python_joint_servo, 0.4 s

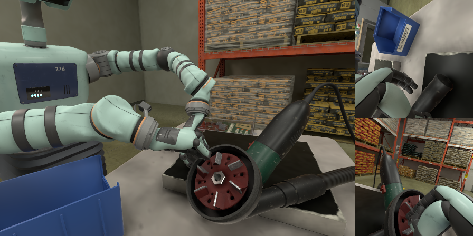R joints 77 33 -60 77 37 -40 98, 702 27 880, 27 60 -75, 95 -3 32, 0, tips 18 37 67, 14 43 105, 5 37 63. L joints 98 47 -94 69 139 -52 -74, 653 105 829, 42 6 -90, 27 95 19, 48, tips 12 -10 104, 18 -69 105, 3 -70 105. Torso joints 166. Camera 857 -287 1066, -54 79 -27, 83 56 -3
right.servo_j([1.347, 0.572, -1.048, 1.336, 0.639, -0.702, 1.714])
right.gripper.move(0.000)
right.move_thumb(0.018, 0.037, 0.067)
right.move_index(0.014, 0.043, 0.105)
right.move_middle(0.005, 0.037, 0.063)
left.servo_j([1.716, 0.812, -1.642, 1.198, 2.425, -0.903, -1.297])
left.gripper.move(0.048)
left.move_thumb(0.012, -0.010, 0.104)
left.move_index(0.018, -0.069, 0.105)
left.move_middle(0.003, -0.070, 0.105)
torso.move(0.166)

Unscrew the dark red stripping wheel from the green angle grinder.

right.servo_j([1.349, 0.570, -1.050, 1.335, 0.642, -0.703, 1.714])
right.move_thumb(0.018, 0.038, 0.068)
right.move_index(0.014, 0.045, 0.105)
right.move_middle(0.006, 0.036, 0.063)
left.servo_j([1.675, 0.746, -1.647, 1.085, 2.461, -0.895, -1.382])
left.move_index(0.017, -0.069, 0.105)
